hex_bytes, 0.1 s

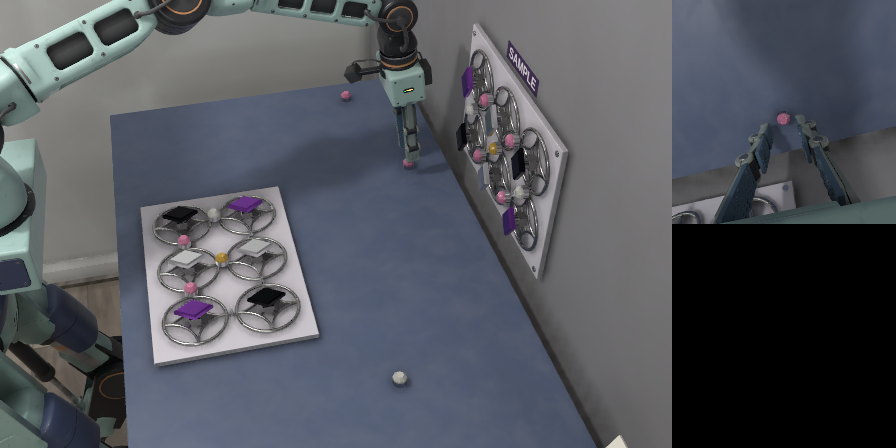R 121 956 1272, 13 99 3, -22 0 98, 36. Base. Camera 1010, -1 67 74, 100 1 0

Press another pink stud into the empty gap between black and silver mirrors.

80A7FF847800800800BD6800800800
